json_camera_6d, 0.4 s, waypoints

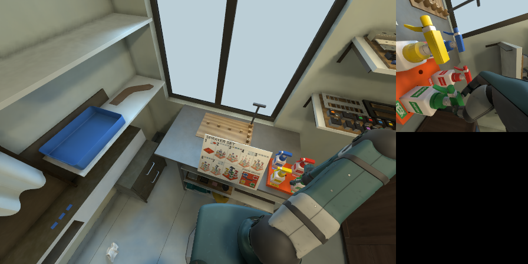R 644 262 844, 53 64 56, 34 -76 55, 7, tips 15 32 123, 16 61 125, 6 45 62. Base. Camera 1028, 0 -61 -79
{"arm": {"position": [0.644, 0.262, 0.844], "rotation": [-0.777, 0.104, 0.620, 0.336, -0.765, 0.549], "gripper": 0.007, "thumb": [0.015, 0.032, 0.123], "index": [0.016, 0.061, 0.125], "middle": [0.006, 0.045, 0.062]}, "base": [0.000, 0.000, 0.000]}

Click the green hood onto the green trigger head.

{"arm": {"position": [0.644, 0.271, 0.855], "rotation": [-0.781, 0.100, 0.616, 0.336, -0.764, 0.550], "gripper": 0.000, "thumb": [0.019, 0.066, 0.108], "index": [0.023, 0.027, 0.107], "middle": [0.006, 0.046, 0.063]}, "base": [0.000, 0.000, 0.000]}
